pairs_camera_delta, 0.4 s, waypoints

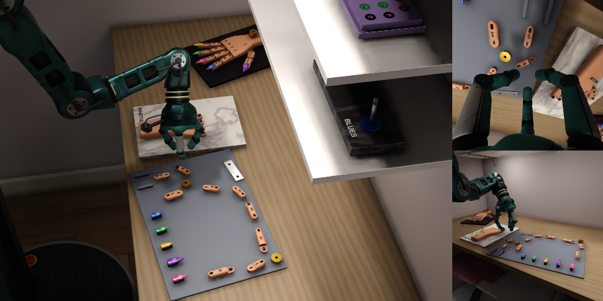R -115 -6 1813, 3 71 71, -2 -71 71, 32, tips 0 -25 152, 21 12 152, -21 12 152. Base. Camera 1389, 0 -70 -72

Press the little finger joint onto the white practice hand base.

position x=-9 y=+16 z=+10 rotation rx=-0.1 ry=+4.3 rz=+4.9 grip=+1 thumb thumb_x=+0 thumb_y=+0 thumb_z=+0 index index_x=+0 index_y=+1 index_z=+0 middle middle_x=-1 middle_y=+0 middle_z=+0 | base forward=+0 left=+0 turn_left=+0.0
